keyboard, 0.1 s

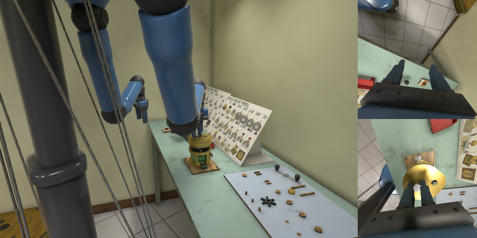R 73 363 925, 0 100 0, 96 0 27, 20. L -227 364 1198, 2 99 14, -59 -10 80, 64. Base. Camera 527, -1 30 96, 100 3 0

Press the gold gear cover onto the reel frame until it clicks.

R> f2 x20
